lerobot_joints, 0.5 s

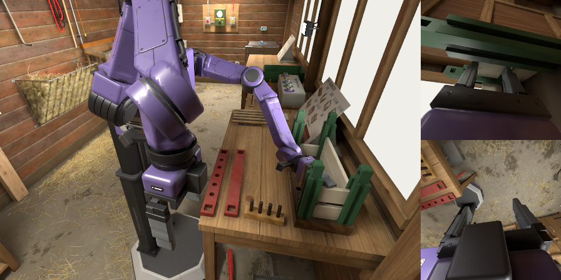R joints 158 -13 -48 115 48 -73 -39, 367 -459 328, 0 0 -100, 0 -100 0, 94. L joints 84 2 42 58 120 -50 -70, 668 -101 140, 59 -81 0, -1 0 -100, 55. Torso joints 836. Base. Camera 505 -679 638, -30 80 -53, 94 34 -2
{"right_j1.pos": 158.2, "right_j2.pos": -12.8, "right_j3.pos": -48.4, "right_j4.pos": 115.4, "right_j5.pos": 48.3, "right_j6.pos": -72.8, "right_j7.pos": -38.6, "right_grip.pos": 100, "left_j1.pos": 84.2, "left_j2.pos": 2.2, "left_j3.pos": 42.0, "left_j4.pos": 57.6, "left_j5.pos": 119.6, "left_j6.pos": -50.3, "left_j7.pos": -70.1, "left_grip.pos": 58, "t1.pos": 835.8, "forward.pos": 0.0, "left.pos": 0.0, "turn_left.pos": 0.0}

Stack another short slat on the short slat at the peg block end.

{"right_j1.pos": 158.2, "right_j2.pos": -12.8, "right_j3.pos": -48.4, "right_j4.pos": 115.4, "right_j5.pos": 48.3, "right_j6.pos": -72.8, "right_j7.pos": -38.6, "right_grip.pos": 100, "left_j1.pos": 84.0, "left_j2.pos": 2.0, "left_j3.pos": 41.6, "left_j4.pos": 56.9, "left_j5.pos": 118.6, "left_j6.pos": -50.5, "left_j7.pos": -68.8, "left_grip.pos": 70, "t1.pos": 835.9, "forward.pos": 0.0, "left.pos": 0.0, "turn_left.pos": 0.0}
